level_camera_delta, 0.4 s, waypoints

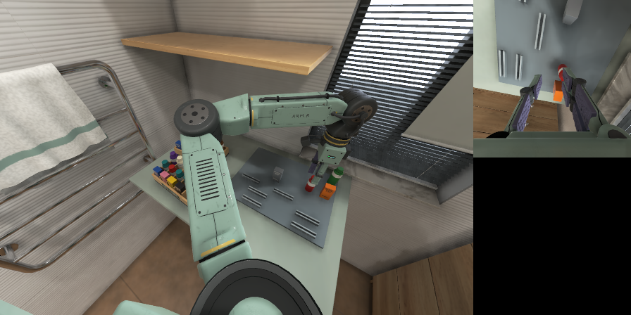R 271 416 350, -1 100 0, 34 1 94, 37. Base. Camera 546, 0 69 72, 100 0 0

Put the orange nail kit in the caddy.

R572503492500522499500 B500500500
